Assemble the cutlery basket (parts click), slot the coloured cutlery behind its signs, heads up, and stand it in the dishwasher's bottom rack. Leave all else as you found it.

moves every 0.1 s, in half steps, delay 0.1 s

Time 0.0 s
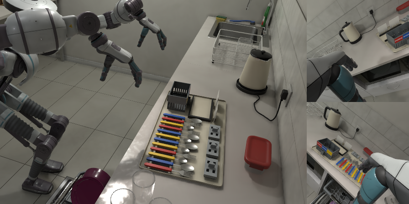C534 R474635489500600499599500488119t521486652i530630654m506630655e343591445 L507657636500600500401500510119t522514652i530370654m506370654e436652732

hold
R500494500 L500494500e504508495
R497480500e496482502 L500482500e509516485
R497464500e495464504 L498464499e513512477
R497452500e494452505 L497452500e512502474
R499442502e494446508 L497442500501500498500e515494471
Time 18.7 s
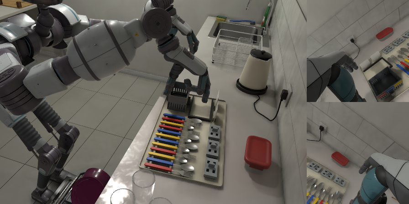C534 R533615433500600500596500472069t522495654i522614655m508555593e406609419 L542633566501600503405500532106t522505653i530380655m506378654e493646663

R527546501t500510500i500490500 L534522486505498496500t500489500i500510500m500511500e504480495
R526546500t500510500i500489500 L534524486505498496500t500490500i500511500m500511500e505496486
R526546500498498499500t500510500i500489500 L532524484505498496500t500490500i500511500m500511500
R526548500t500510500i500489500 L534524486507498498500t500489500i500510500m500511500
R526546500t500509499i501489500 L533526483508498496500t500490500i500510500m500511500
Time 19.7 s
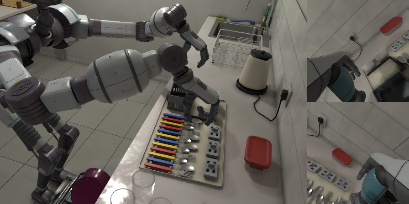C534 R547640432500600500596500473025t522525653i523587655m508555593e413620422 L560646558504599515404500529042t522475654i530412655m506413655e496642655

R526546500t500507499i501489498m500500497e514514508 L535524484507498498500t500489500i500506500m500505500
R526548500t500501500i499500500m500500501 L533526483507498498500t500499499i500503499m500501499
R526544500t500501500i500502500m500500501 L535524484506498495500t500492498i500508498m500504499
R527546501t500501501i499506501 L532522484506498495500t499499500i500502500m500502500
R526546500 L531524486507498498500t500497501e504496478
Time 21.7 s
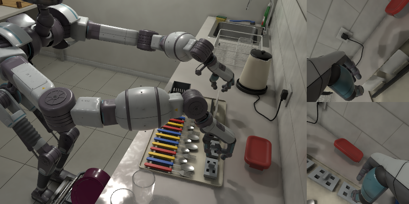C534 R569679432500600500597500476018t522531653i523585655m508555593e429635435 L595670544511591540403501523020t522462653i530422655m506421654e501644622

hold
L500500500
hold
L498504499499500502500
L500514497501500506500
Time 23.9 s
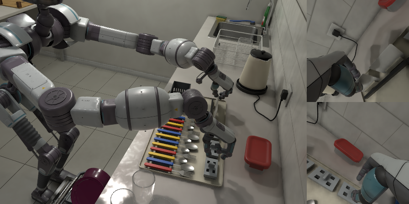C534 R569679432500600500597500476018t522531653i523585655m508555593e429635435 L595681543507591541403497524002t522453654i530431655m506430654e500648619

L500502500t500495498i500504498m500501499
Lt501486495i500509496m500502498
L500502500t502477491i499513494m500504497
Lt503476491i499515494m500507497
L498498499
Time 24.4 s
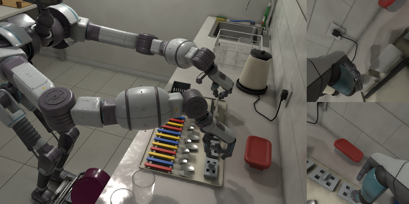C534 R569679432500600500597500476018t522531653i523585655m508555593e429635435 L595681543507591541403497524000t522451653i530434655m506432654e500648619

L500486500
L497470500500502500500i500516493
L479452504500508500500
L458442508500516497500e501484551
L436440514500526497500e497486579
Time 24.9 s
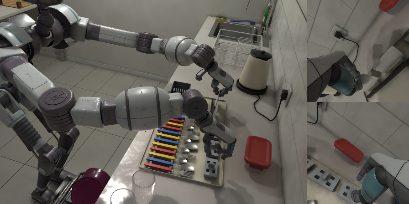C534 R569679432500600500597500476018t522531653i523585655m508555593e429635435 L594676543508591541404497526000t522451653i530433655m505433654e501646621

L424444517500536497500
L427452517498540499500
L435460516498540499500
L443468512497538500500
L447474513499538502500
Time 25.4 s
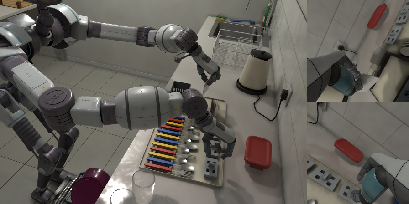C534 R569679432500600500597500476018t522531653i523585655m508555593e429635435 L577662547524590535416501554000t522451653i531434655m505433654e499645642

L451476511499540502500
L453480512499540502500e485498559
L456484511499540502500e483498558
L459488511499540502500
L463492509499540502500
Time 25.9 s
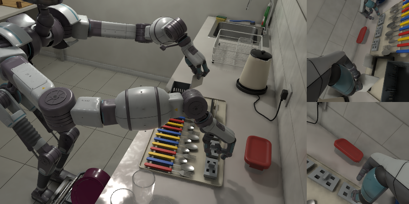C534 R569679432500600500597500476018t522531653i523585655m508555593e429635435 L565656549535590524440502580000t522451653i531434655m505433654e495646657

L464498510499540502500
L467500510499540502500
L468502508499540502500
L470504510499540502500
L471506508499540502500
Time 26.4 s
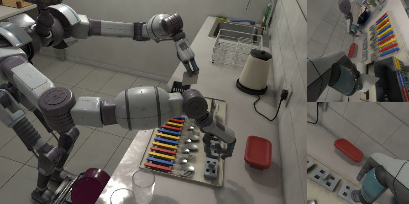C534 R569679432500600500597500476018t522531653i523585655m508555593e429635435 L556654551542590510473503596000t522451653i531434655m505433654e491648668

L474508510499540502500
L474512508499540502500e487506523
L477512507499540502500
L480510507499538502500
L482510507500532503500
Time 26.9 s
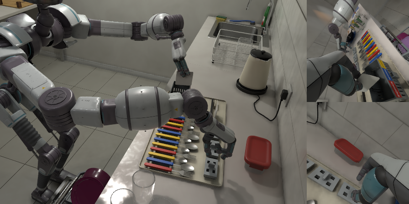C534 R569679432500600500597499476018t522531653i523585655m508555593e429635435 L548656552543590494508503600000t522451653i531434655m505433654e487650675

L488508503500524503500
L494504501
hold
L500500500
hold
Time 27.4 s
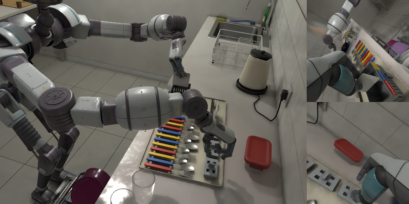C534 R569679432500600500597500476018t522531653i523585655m508555593e429635435 L545658553540591486525504597000t522451653i531434655m505433654e487651675

hold
L506504502
L510508503502500501500
L509518502
L503526500
L500536500
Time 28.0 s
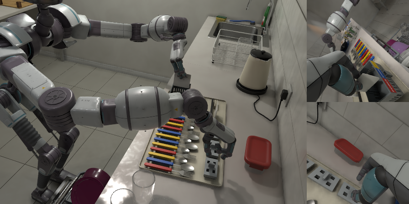C534 R569679432500600500597500476018t522531653i523585655m508555593e429635435 L547660553539591487525503597000t522451653i531434655m505433654e487652675

L500542500
L500552500
L500560500e489520511
L500560500e489518511
L499556502
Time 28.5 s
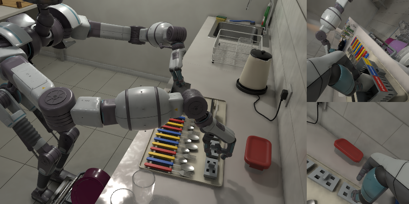C534 R569679432500600500597500476018t522531653i523585655m508555593e429635435 L547673553539591487525503597000t522451653i531434655m505433654e485657677

L499542502
L500528500
L501512498
hold
hold
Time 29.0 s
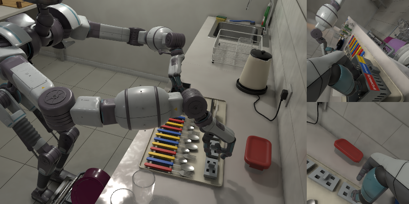C534 R569679432501600500597499476018t522531653i523585655m508555593e429635435 L547680553540591487525503597000t522451653i530434654m505433654e483660678

Lt502483493i499512495m501505497
Lt500494498i499504499m500502499
Lt500501500i500499500m500499500
hold
Li501499500m500499500
Lt501500500i500499500m500499500
Lt501502500i500497500m500496500
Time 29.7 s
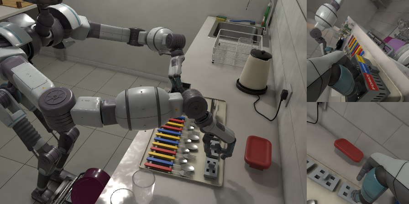C534 R569679432500600500597500476018t522531653i523585655m508555593e429635435 L547681553539591487525503597001t521453653i531432655m505431654e483661678

Lt500507499i500492499m500493500
Lt500507500i500493500
Lt500504500
L500498500
L499486502i499500500
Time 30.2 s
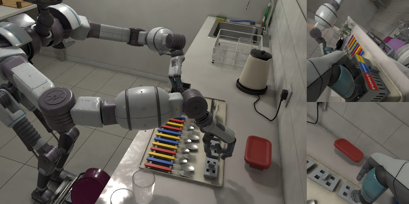C534 R569679432500600500597500476018t522531653i523585655m508555593e429635435 L547681553539591487525503597015t521460653i531425655m505425654e483661678

L499470502
L500450500
L505438494500498500500t500502500i500498500m500498500
L525452477503488500500t500503500i500497500m500497500
L549474457503474500500e533476447
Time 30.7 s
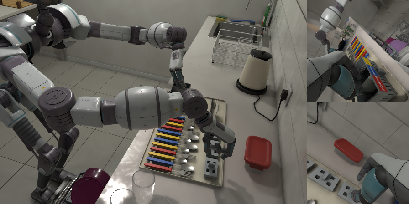C534 R569679432500600500597499476018t522531653i523585655m508555593e429635435 L548671553540591488524503597016t522460653i530424655m505423654e485658676

L560492442504466498500
L560496442504462498500
L553500447504462498500
L548500454502460497500
L543500460502460497500
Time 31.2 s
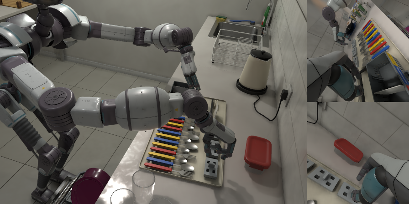C534 R569679432500600500597500476018t522531653i523585655m508555593e429635435 L562669540541591504493499600020t521462653i530422655m505421654e493653660

L539498462501460498500
L538498464501462498500
L536500467501462498500
L532500469501460498500
L530500470501460498500e514482440
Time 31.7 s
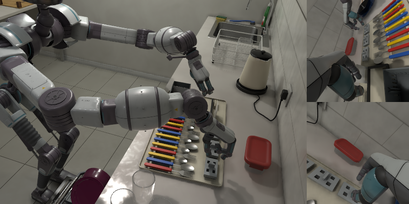C534 R569679432500600500597500476018t522531653i523585655m508555593e429635435 L572668531536591519459497591020t521462653i530422655m505421654e498651644

L530500470501462498500
L531500473501462498500
L528504474501460498500
L527504475501460498500
L525504477501462498500
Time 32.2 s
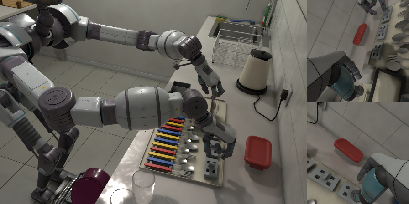C534 R569679432500600500597500476018t522531653i523585655m508555593e429635435 L579668525527591531430497571020t521462653i530422655m505421654e500647628

L525506477501462498500
L525508477501462498500
L525508477501460498500
L524508478503460500500e494476422
L521508479503462500500
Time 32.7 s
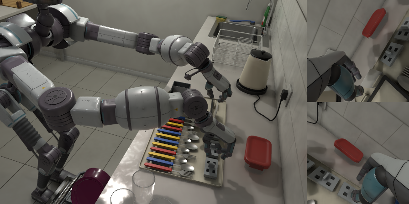C534 R569679432500600500597500476018t522531653i523585655m508555593e429635435 L586670519514591539409496542020t522462653i530422655m505421654e500643609

L518506483501470498500
L513506487501478498500
hold
L501502498
hold
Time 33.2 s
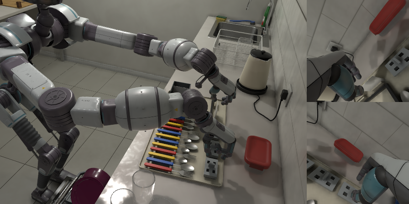C534 R569679432500600500597500476018t522531653i523585655m508555593e429635435 L588671516505590542403495523020t522462653i530422655m505421654e498639594

hold
L505514504498498499500
L508528506
L508540506500498500500
L505540504
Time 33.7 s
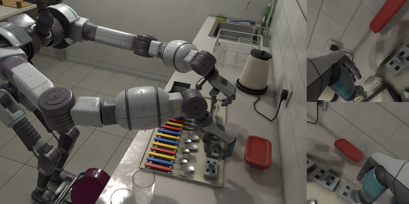C534 R569679432500600500597500476018t522531653i523585655m508555593e429635435 L589675517506591542403496522020t521462653i530422655m505421654e498641595

L500534500
L500522500
hold
L500504500
Lt500498500i500502500m500501500
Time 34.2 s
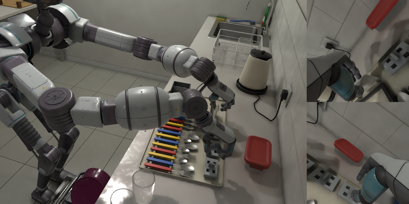C534 R569679432500600500597500476018t522531653i523585655m508555593e429635435 L590681518506591542402496522020t521462653i530422655m505421654e498645595

Lt500495500i500505500m500504500
Lt500495500
Lt500495500i500505500m500504500
Lt500496500i500505500m500504500
Lt500496500i500505500m500504500
Lt499500500i500506500m500504500
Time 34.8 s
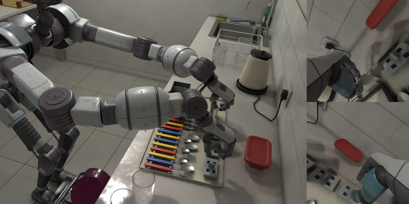C534 R569679432500600500597500476018t522531653i523585655m508555593e429635435 L590681518506591542402496522009t522457653i530428655m505426654e498645595

Lt500501500i500506500m500504501
Lm500504501
Lm500505500
Lt500495499i500503499m500501499
Lt501486496i500508497m501503498
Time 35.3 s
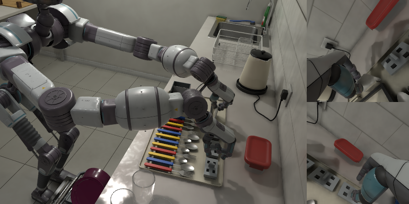C534 R569679432500600500597500476018t522531653i523585655m508555593e429635435 L590681518506591542402496522003t522457654i530435655m505433655e498645595

Lt502478493i499513494m501505497
Lt502476491i499516493m501506497
Lm500506497
L500496500
L500486500
L497470500
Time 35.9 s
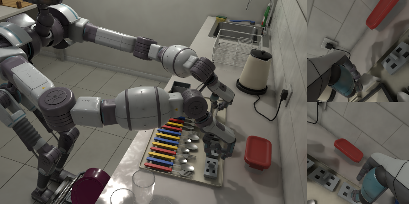C534 R569679432500600500597500476018t522531653i523585655m508555593e429635435 L590681518506591542402496522000t521453653i530436654m506434654e498645595

L480454510498508499500e510484533
L460442520500518497500e513490568
L441440530498530496500e516496598
L430444535498536496500e511504607
L432454536500538497500
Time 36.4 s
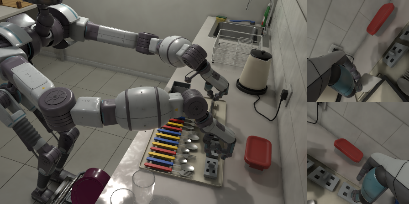C534 R569679432500600500597500476018t522531653i523585655m508555593e429635435 L581668521515591539407499537000t521453653i530436655m506434654e500643608

L438460531500540500500
L446468527499540502500
L450474525499540502500
L453480525500540500500
L456480524499540502500t504479492i499517493
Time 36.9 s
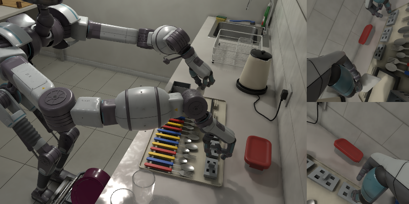C534 R569679432500600500597500476018t522531653i523585655m508555593e429635435 L567659528530590531426502567000t521453653i530436655m506434654e500645631

L459486524499540502500e489502567
L460488522499542502500e487502566
L463492522499542502500e486506560
L466496522499540502500e486510555
L470498520499540502500e485508552
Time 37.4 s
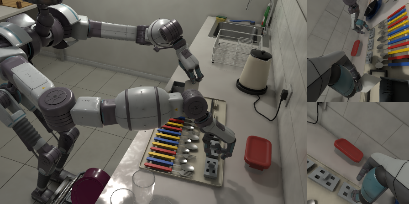C534 R569679432500600500597500476018t522531653i523585655m508555593e429635435 L557655534540590517455503589000t521453653i529436655m506434654e498646648

L470502520499540502500
L471504518499542502500
L474506518499542502500
L474508518499540502500
L477510517499540502500
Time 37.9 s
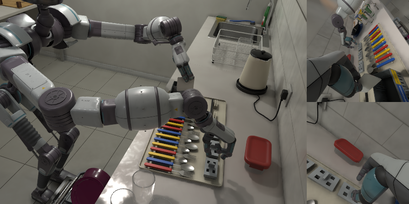C534 R569679432500600500597499476018t522531653i523585655m508555593e429635435 L550655538543590501490503599000t521453653i529436655m506434654e494649660

L477510517499542502500
L478512516499540502500
L483510512500532503500
L490508510500524503500
L494504505
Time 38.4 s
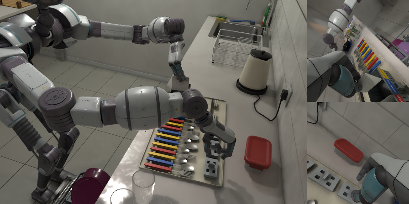C534 R569679432500600500597499476018t522531653i523585655m508555593e429635435 L544658541541590487523504597000t521453653i529436655m506434654e491652667

L499502502500504500500
L500500500
hold
L500500500500500503500
L505500496498498506500
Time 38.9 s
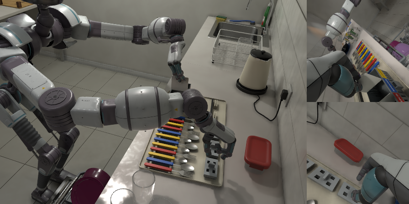C534 R569679432500600500597500476018t522531653i523585655m508555593e429635435 L543658542540590485526504596000t521453653i529436655m506434654e490653667

L509504495494496508500
L509514495495496506500e496506505
L507524498498496503500
L503532500
L500542500
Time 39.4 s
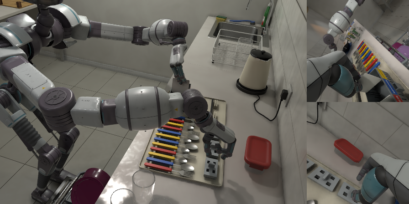C534 R569679432500600500597500476018t522531653i523585655m508555593e429635435 L545662541536592484523508597000t521453653i529436655m506434654e490654667

L500552500
L500560500
L500562500
L500556500
L500544500
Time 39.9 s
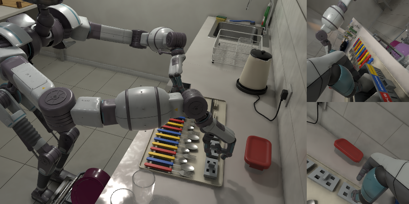C534 R569679432500600500597500476018t522531653i523585655m508555593e429635435 L545676541536592484523508597000t521453653i529436655m506434654e488661669

L500528500
L500514500
hold
hold
Lt506479492i500518492
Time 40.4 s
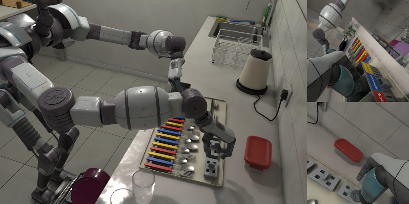C534 R569679432501600500597499476018t522531653i523585655m508555593e429635435 L545680541537591483523508597000t520453652i528436655m506434654e486663669

R501504498
R496510495502502501500
R493518490
R490528487502504501500
R491534488
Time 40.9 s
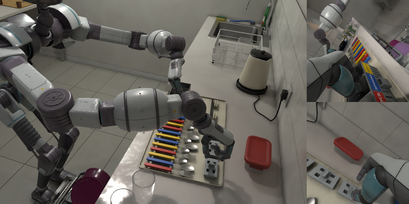C534 R567681431500600500597500475018t522531653i523585655m508555593e428636434 L545680541537592483523508597000t519453652i525436654m506434654e486663669

R496536492
R500532497
R503524500
R502516501
R502510501
